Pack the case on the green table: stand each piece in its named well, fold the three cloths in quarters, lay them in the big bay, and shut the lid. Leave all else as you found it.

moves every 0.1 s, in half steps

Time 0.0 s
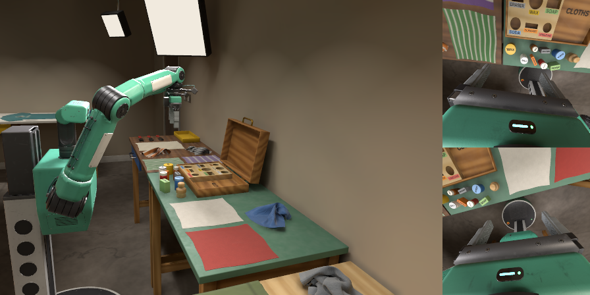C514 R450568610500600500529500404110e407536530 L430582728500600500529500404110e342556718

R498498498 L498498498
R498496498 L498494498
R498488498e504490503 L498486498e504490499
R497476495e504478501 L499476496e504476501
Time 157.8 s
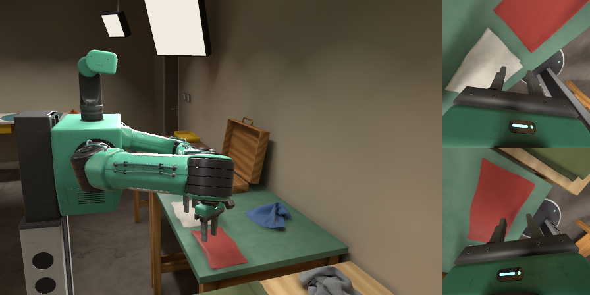C514 R495648508500600500448500415044e496562420 L474647564500600500448500415045e450606653

R504502521500468500500 L498502540500468500500
R505500524500466498500 L496502540500466500500
R505500524500466498500 L496500540500468500500
R506500522500468500500 L497500542500468500500
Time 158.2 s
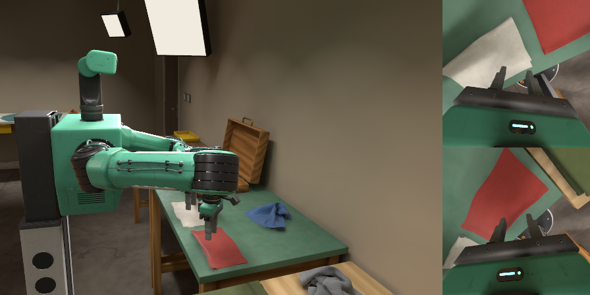C514 R496648513500600500471500404044e499561426 L473647573500600500470500405045e443607660

R504502521500468500500 L496502542502468500500
R505502524500468500500 L496502540502466500500
R506500522500468500500 L498500540500468500500
R506500522500466500500e511494525 L498500540500468500500
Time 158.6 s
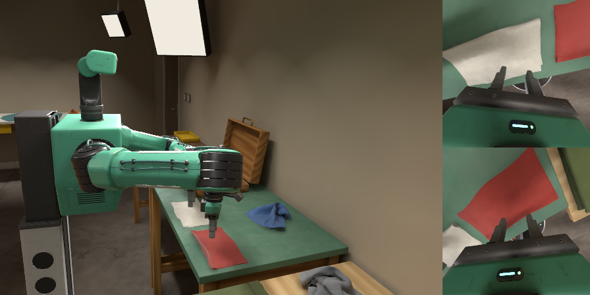C514 R498649518500600500491500400044e502561431 L473648581500600500492500400045e436607666

R506500522500466500500 L496502540500468500500
R505500524500468500500 L496502540500466500500e468494528
R506500522500470500500 L496500540500468500500
R504502519500470500500 L497500536500470500500
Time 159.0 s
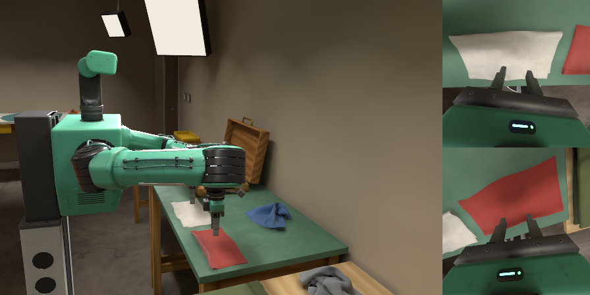C514 R500649523500600500519500402044e504561436 L473648591500600500519500402045e429606672

R503502517500474498500 L498502530500476500500
R502500511500482498500 L498502522500482500500
R501498506500490500500 L498498512502488498500
hold
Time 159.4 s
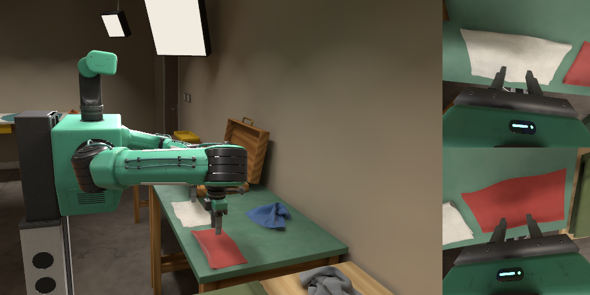C514 R500650526500600500533500406044e505561439 L472649596500600500533500406045e425606674

L498498500500500500500
hold
hold
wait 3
R498500498 L500498498
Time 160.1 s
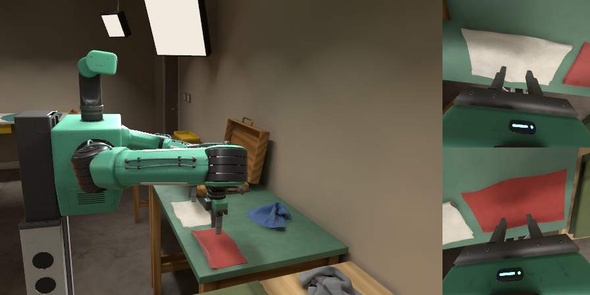C514 R500650526500600500533500406044e505561439 L472649596500600500533500406045e425606674

hold
hold
hold
L496510499
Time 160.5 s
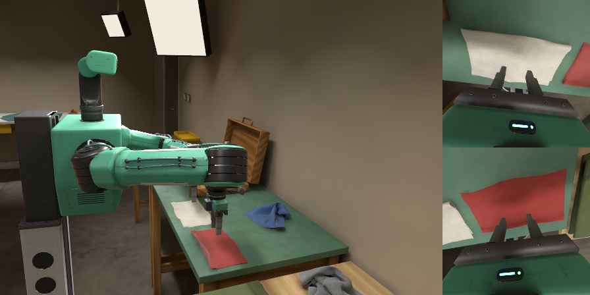C514 R500650526500600500533500406044e505561438 L473649595500600500533500406045e425606674

L496524499
L496538499500498500500
L496548499
L498548500500498500500
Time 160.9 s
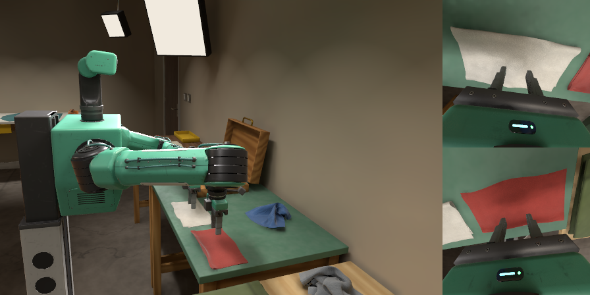C514 R500650526500600500533500406044e505561438 L472656595500600500534500406045e423610674

L498542502
L498528500
L496516499
L498506500
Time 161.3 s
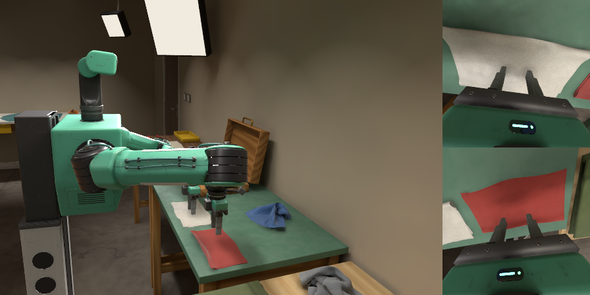C514 R500650526500600500533500406044e505561438 L472663595500600500535500406045e422613673

hold
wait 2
L498500498
L498502500
L498504500
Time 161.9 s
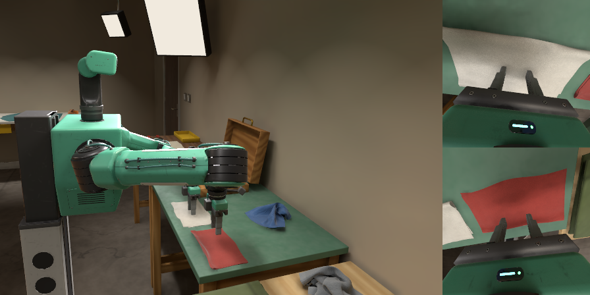C514 R500650526500600500533500406044e505561438 L472664596500600500535500406045e422613673

L498504500
L498504500500498500493
hold
L498502500500500500497
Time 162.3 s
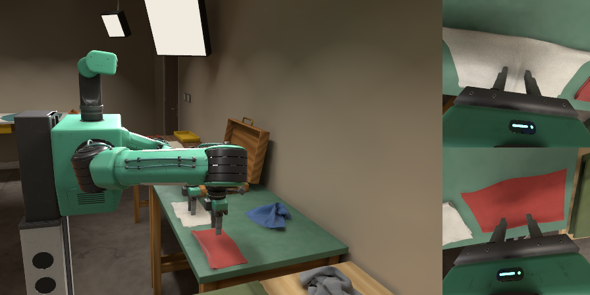C514 R500650526500600500533500406044e505561438 L472665596500600500535500406038e422614673

hold
L498504500
hold
L498504500500500500493
hold
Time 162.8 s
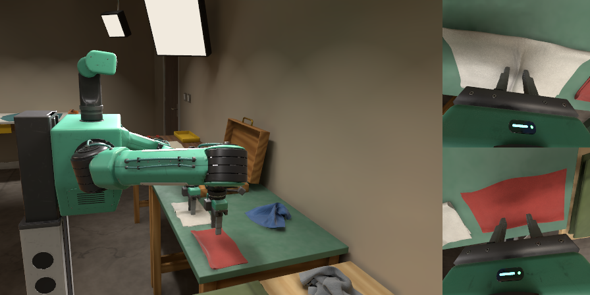C514 R500650525500600500533500406044e505561438 L472665596500600500535500406029e422614673

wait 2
L498506500500500500492
hold
L496504499
hold
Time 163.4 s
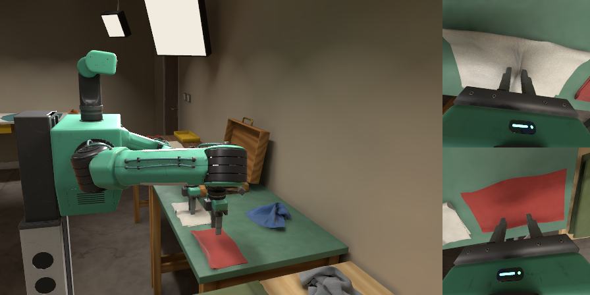C514 R500650526500600500533500406044e505561439 L472665596500600500535500406022e422614673

L498504500500500500493
hold
hold
hold
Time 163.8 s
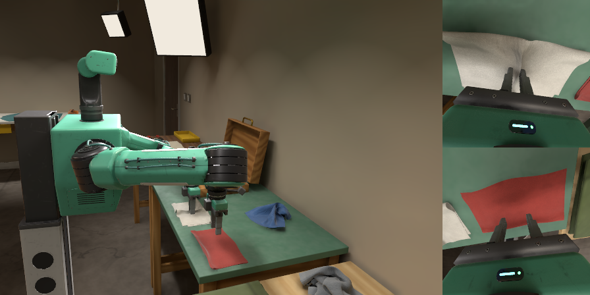C514 R500650526500600500533500406044e505561438 L472665596501600500535500406016e422614673

L498506500500500500493
hold
hold
L498504500
hold
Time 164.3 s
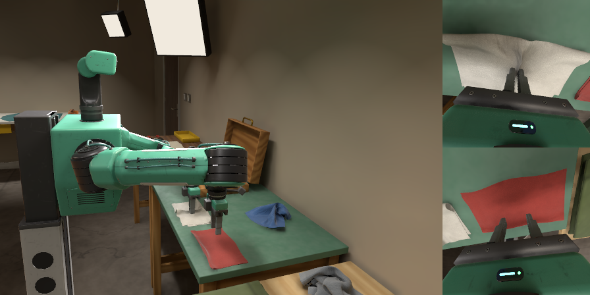C514 R500650526500600500533500406044e505561438 L472665596501600500535500406008e422614673

L496504499500500500495
hold
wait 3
L498498500
L498494500
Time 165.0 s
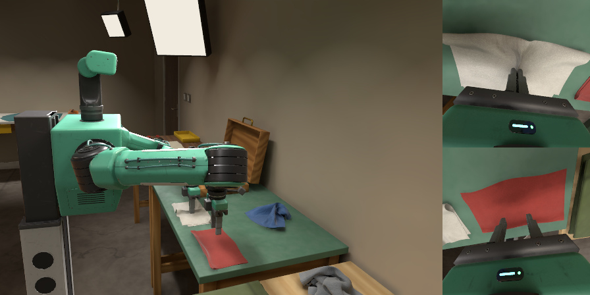C514 R500650525500600500533500406044e505561438 L472664596501600500535500406002e422614673

L498486500
L496474499
L498468500
L498468500
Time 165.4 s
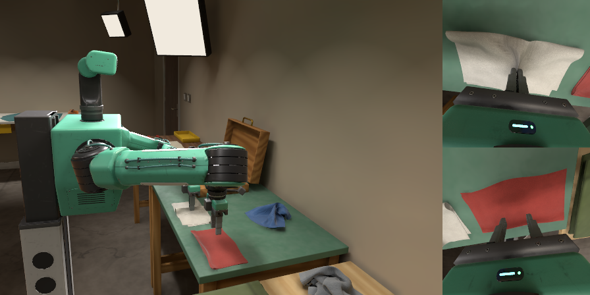C514 R500650526500600500533500406044e505561438 L472660596501600500535500406002e422612674

L498470498
L498470498
L498476500
L498484500
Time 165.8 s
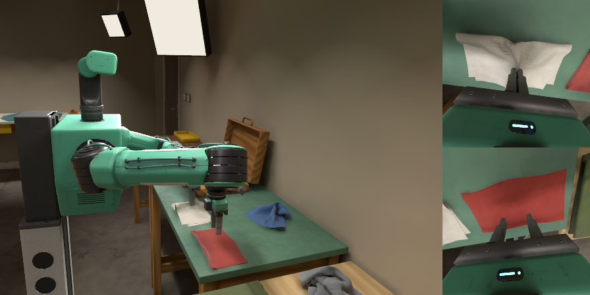C514 R500650526500600500533500406044e505561438 L472654595501600500535500406002e423610674

hold
hold
hold
L498502500
L498506500
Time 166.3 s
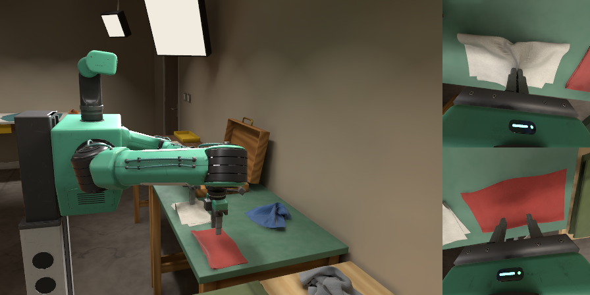C514 R500650526500600500533500406044e505561438 L472654595501600500535500406002e424610674

L498512500
L498516500
L498518500
L498520500
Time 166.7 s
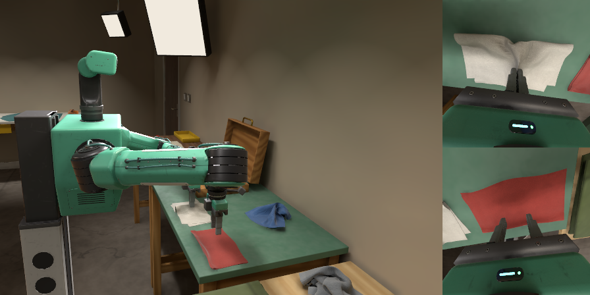C514 R500650526500600500533500406044e505561438 L472657595501600500535500406002e423611674

L498520500
L498520500
L498520500
L498518500
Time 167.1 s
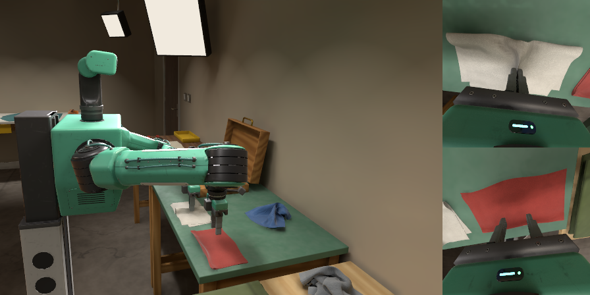C514 R500650526500600500533500406044e505561438 L472661595500600500535500406002e422613673

L498512500
L498508500
hold
L498500500
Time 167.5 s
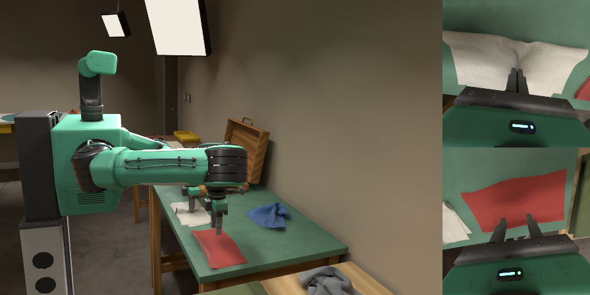C514 R500650526500600500533500406044e505561438 L472664596501600500535500406002e421614673

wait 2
L498500500
hold
L498502500
L498502500
L498502500500500500510
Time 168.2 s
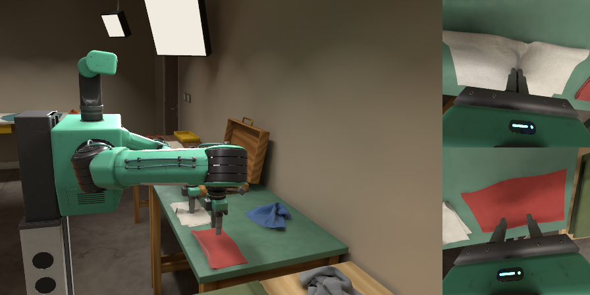C514 R500650526500600500533500406044e505561438 L472665596501600500535500406002e421614673

L498502500500500500508
hold
L498500500
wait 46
L498500500500500500510
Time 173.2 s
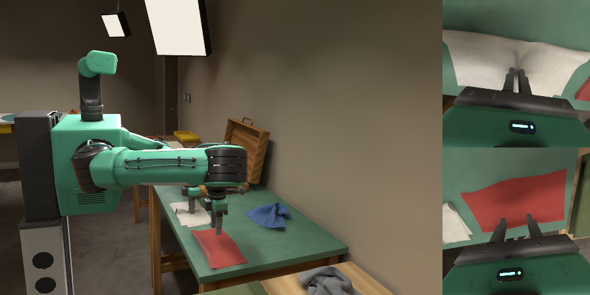C514 R500650526500600500533500406044e505561438 L472665596501600500535500406011e421614673

hold
hold
hold
L498498500500500500512
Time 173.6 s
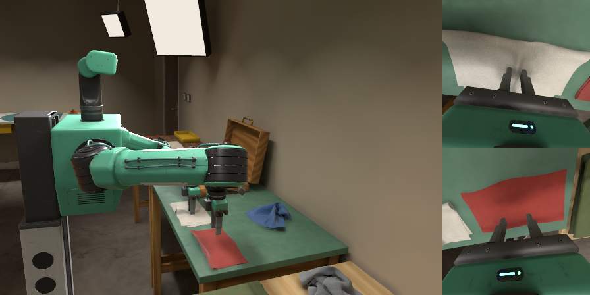C514 R500650526500600500533500406044e505561438 L472665596501600500535500406020e421614673

L498500500
hold
hold
L500502500500500500512
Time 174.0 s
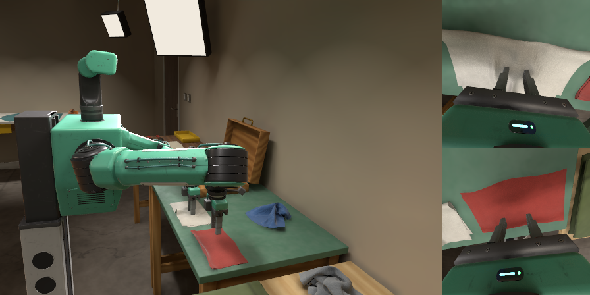C514 R500650526500600500533500406044e505561438 L472665596500600500535500406032e421614673

hold
L498502500
hold
L498502500500500500513
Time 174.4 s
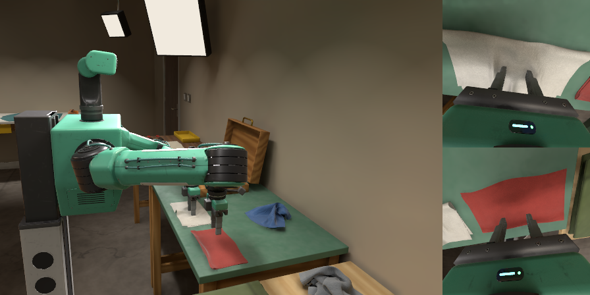C514 R500650526500600500533500406044e505561438 L472665596500600500535500406053e421615673

hold
hold
hold
L498500500500500500512
hold
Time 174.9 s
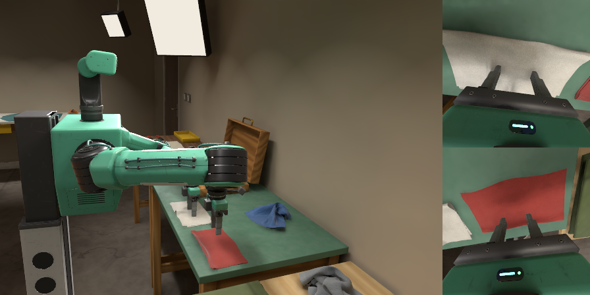C514 R500650525500600500533500406044e505561438 L472665596500600500535500406068e421615673

L498502500
hold
L498502500500500500513
hold
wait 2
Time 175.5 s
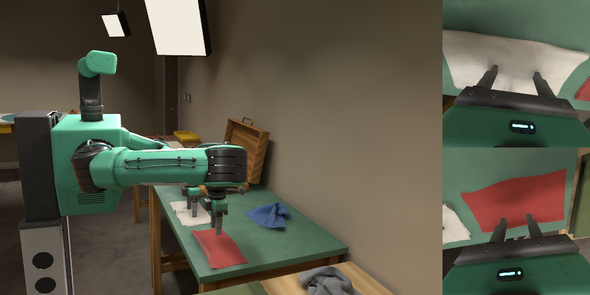C514 R500650525500600500533500406044e505561438 L472665595500600500535500406080e421615673

L498502502500500500512
hold
hold
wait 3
L498490500
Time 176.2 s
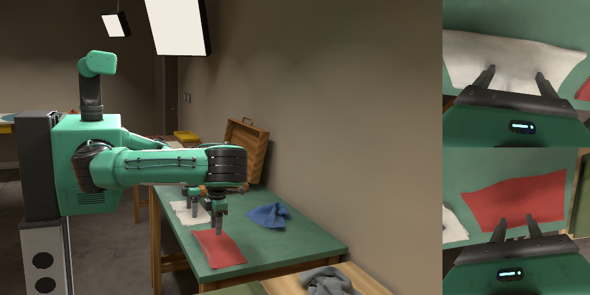C514 R500650525500600500533500406044e505561438 L472664595500600500535500406091e421615673

L498482502500498500513
L494482507
L491488514
L491494516
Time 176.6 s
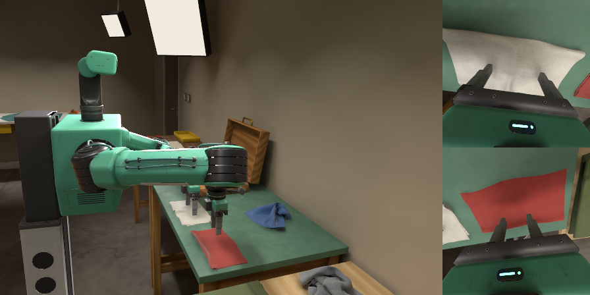C514 R500650526500600500533500406044e505561438 L471662597500600500536500407104e420613674

L491502514
L494508509
L497512504
L498508500
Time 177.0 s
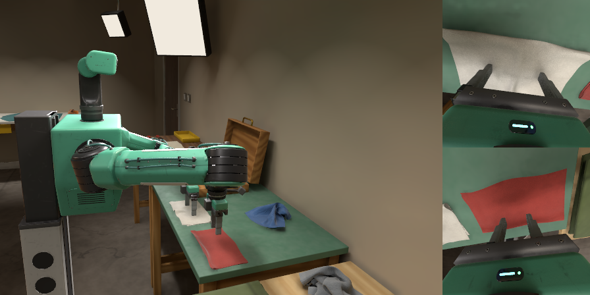C514 R500650526500600500533500406044e505561438 L470664599500600500536500407104e418613676

hold
hold
L498500500
L498502500
L498504500
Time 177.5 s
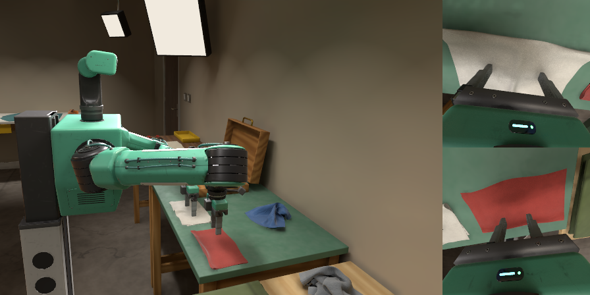C514 R500650526500600500533500406044e505561438 L470664599500600500536500407104e417613676

L498506500
L498506500500500500490
L498506500500500500490
L498506500500500500490
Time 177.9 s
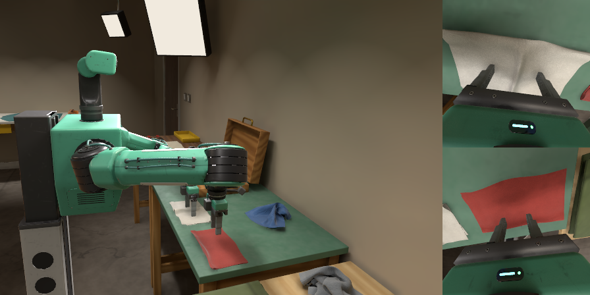C514 R500650525500600500533500406044e505561438 L470665599500600500536500407093e417614675

hold
L498506500500500500493
hold
L498506500500500502490
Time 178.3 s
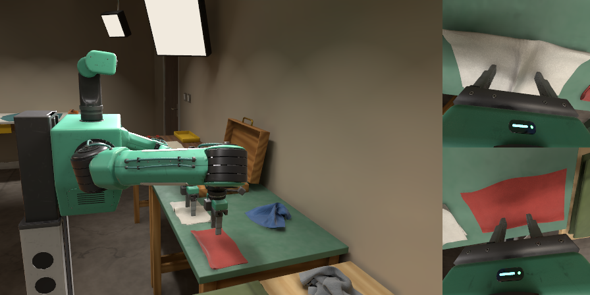C514 R500650525500600500533500406044e505561439 L470665599501600500536500407087e417614675

L498504500
L498504500500500500490
hold
hold
L498506500
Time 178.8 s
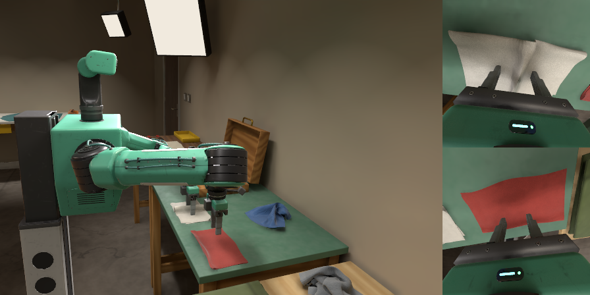C514 R500650526500600500533500406044e505561439 L470665599500600500536500407068e418614675

L498506500500500500490
hold
hold
hold
L496504499500500500490
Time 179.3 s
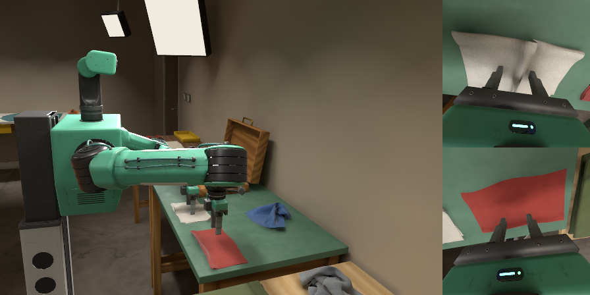C514 R500650525500600500533500406044e505561438 L471665599500600500535500407058e418614675

hold
hold
L498506500
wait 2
L498506500500500500490
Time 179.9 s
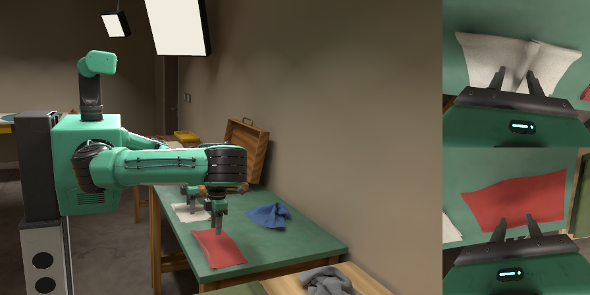C514 R500650525500600500533500406044e505561438 L471665599500600500535500406047e418614675

L498504500
L496504499500500502497
hold
L498504500500500500490
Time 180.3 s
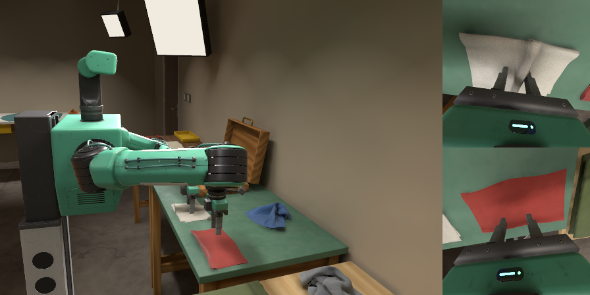C514 R500650526500600500533500406044e505561438 L471665599500600500535500406028e418614675

L498504500500500500490
hold
hold
L496506499500500500490
hold
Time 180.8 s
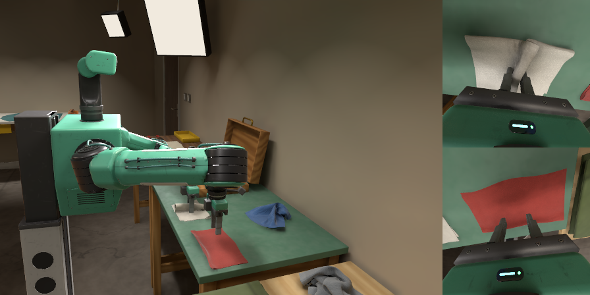C514 R500650525500600500533500406044e505561438 L471665599500600500535500406018e418614675

L496504499
hold
L498504500500500500491
L498504500500500500491
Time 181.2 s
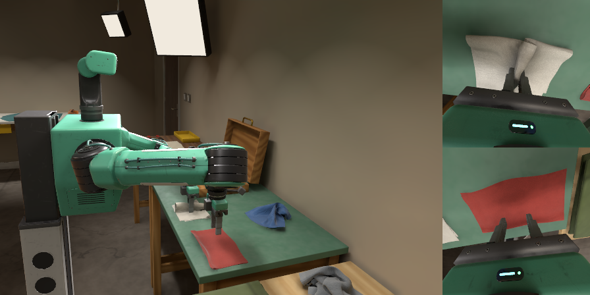C514 R500650525500600500533500406044e505561438 L471665599500600500535500406011e418614675

L496506501500498500495
L498504502500498500495
hold
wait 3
L498498500
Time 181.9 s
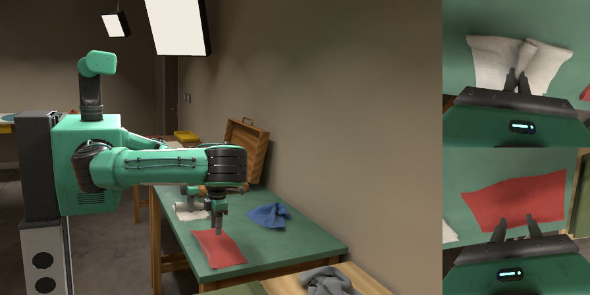C514 R500650525500600500533500406044e505561438 L471665599501600500536499407009e417614675

hold
L498496500
L498484500
L498470500
